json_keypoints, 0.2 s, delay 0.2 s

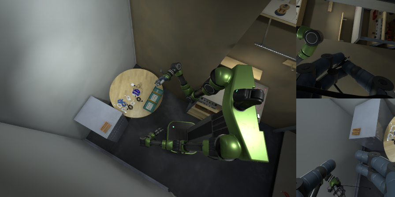R 495 -298 796, 69 46 -55, -1 -76 -65, 30, tips 0 -24 145, 12 23 146, -12 23 146. L 396 50 479, -75 -66 -1, -4 6 -100, 0, tips 0 2 144, 12 -10 148, -12 -1 145. Base. Camera 523 303 1984, 3 -36 -93, -99 -10 1
{"right": {"points": [411.2, -353.3, 861.7, 494.9, -278.7, 812.1, 494.3, -316.6, 779.3], "thumb": [0.0, -24.0, 145.1], "index": [11.5, 23.3, 146.3], "middle": [-11.5, 23.2, 146.2]}, "left": {"points": [486.1, 129.3, 480.6, 395.8, 50.4, 469.5, 396.6, 49.2, 489.5], "thumb": [0.0, 2.5, 144.3], "index": [11.5, -10.3, 147.7], "middle": [-11.5, -0.5, 145.4]}, "base": [0.0, 0.0, 0.000]}

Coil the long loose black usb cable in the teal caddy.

{"right": {"points": [410.9, -353.1, 861.9, 494.6, -278.5, 812.4, 493.9, -316.4, 779.5], "thumb": [0.0, -24.4, 145.4], "index": [11.5, 23.4, 146.3], "middle": [-11.5, 23.3, 146.1]}, "left": {"points": [424.4, 155.3, 516.0, 428.4, 35.2, 524.1, 425.7, 38.1, 543.7], "thumb": [0.0, -10.1, 137.7], "index": [11.5, 4.6, 140.8], "middle": [-11.5, 8.1, 140.8]}, "base": [-0.1, 0.1, 0.000]}
